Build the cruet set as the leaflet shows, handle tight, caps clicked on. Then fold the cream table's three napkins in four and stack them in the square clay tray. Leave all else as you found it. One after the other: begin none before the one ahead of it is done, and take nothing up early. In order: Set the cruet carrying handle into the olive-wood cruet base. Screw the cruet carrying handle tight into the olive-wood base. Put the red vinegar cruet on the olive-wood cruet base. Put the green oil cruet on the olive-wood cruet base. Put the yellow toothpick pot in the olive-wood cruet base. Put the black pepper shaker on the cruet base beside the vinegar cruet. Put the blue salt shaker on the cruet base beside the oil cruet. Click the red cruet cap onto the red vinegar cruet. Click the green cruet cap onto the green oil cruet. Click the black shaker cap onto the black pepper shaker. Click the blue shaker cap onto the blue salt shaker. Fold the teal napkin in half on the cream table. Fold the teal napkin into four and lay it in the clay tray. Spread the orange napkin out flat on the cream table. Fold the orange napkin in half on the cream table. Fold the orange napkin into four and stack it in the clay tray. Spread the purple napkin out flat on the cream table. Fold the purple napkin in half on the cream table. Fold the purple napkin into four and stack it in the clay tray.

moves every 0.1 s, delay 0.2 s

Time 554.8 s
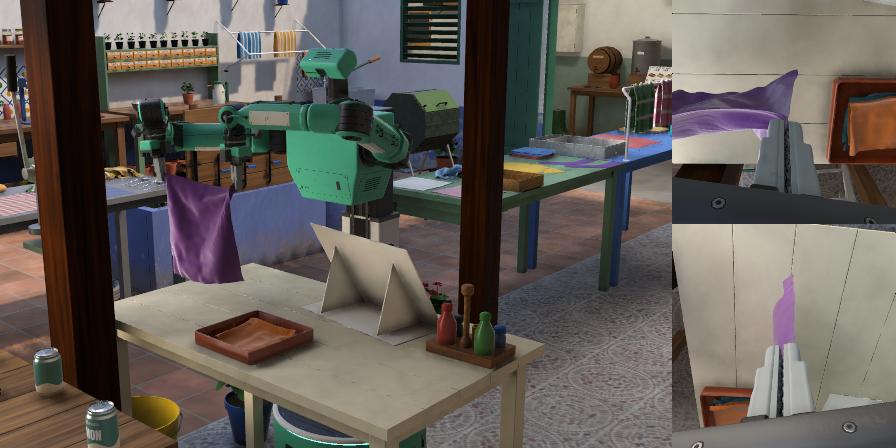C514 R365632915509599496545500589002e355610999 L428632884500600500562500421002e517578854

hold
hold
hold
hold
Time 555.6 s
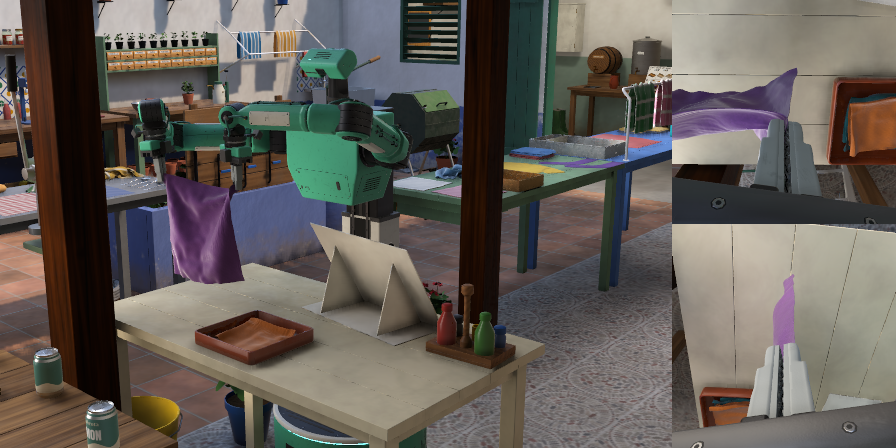C514 R366632916510599496545499589002e356610999 L428633884501600501562500421002e517578855

B446485500
L501498503499500500500 B446486500
B452488500
B464490500
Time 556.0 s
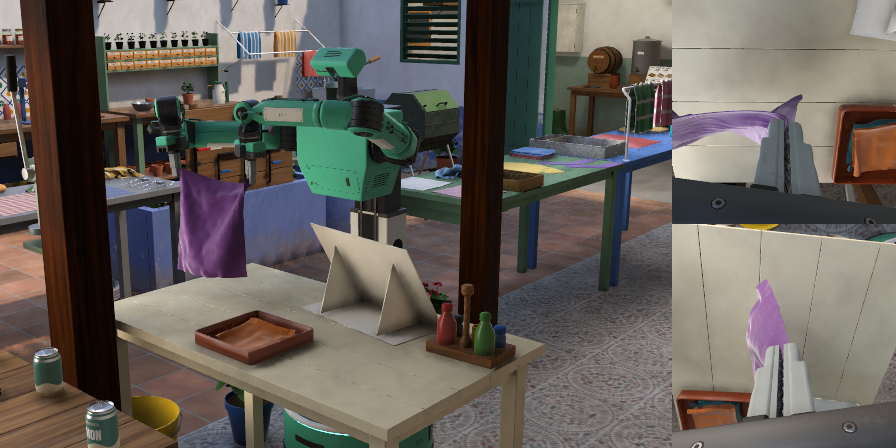C514 R375631936509599495545500589002e363610999 L438631905500600500562500421002e525578871

B480494500
hold
hold
hold
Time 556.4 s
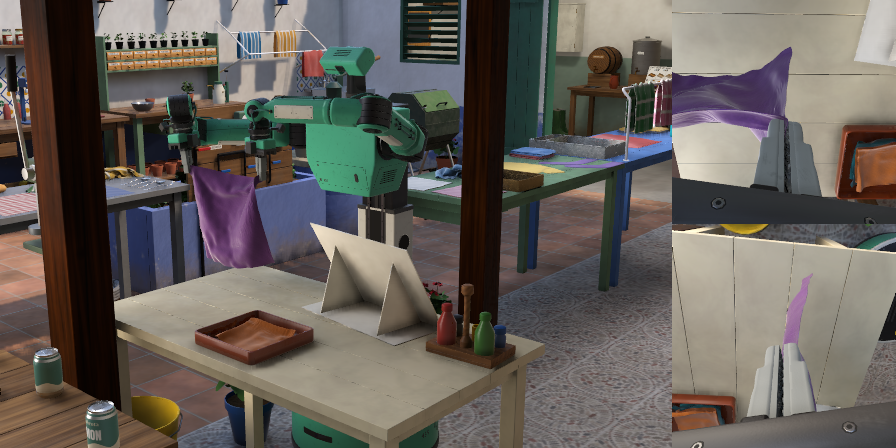C514 R380631948509599495545500589002e370610999 L443632916501600500562499421002e531578886

hold
hold
hold
hold
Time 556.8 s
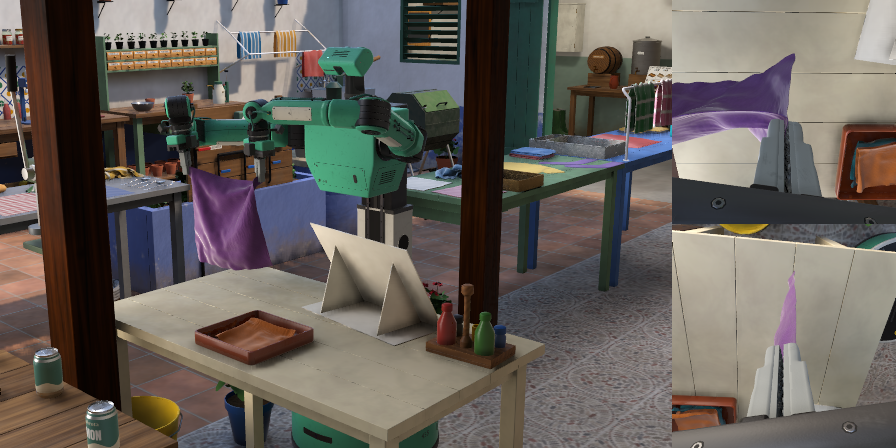C514 R380632947509599496545499589002e370610999 L443632915501600500562500421002e531578886

hold
hold
hold
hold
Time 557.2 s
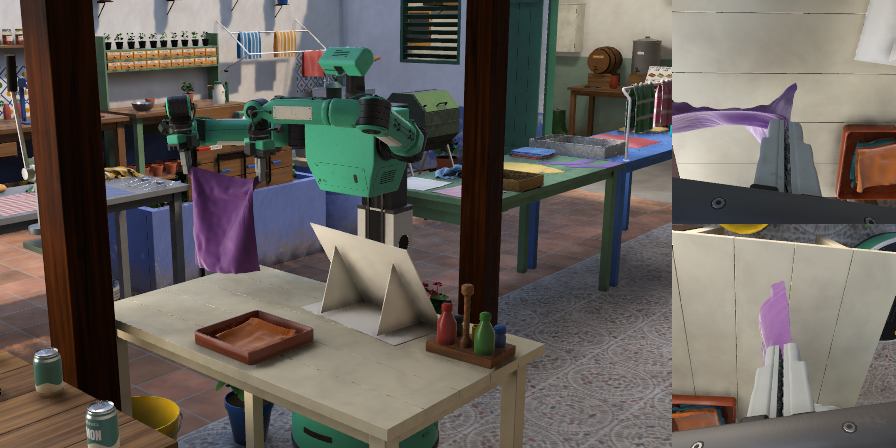C514 R380632947509599496545500589002e370610999 L443632915501600500562500421002e531578886

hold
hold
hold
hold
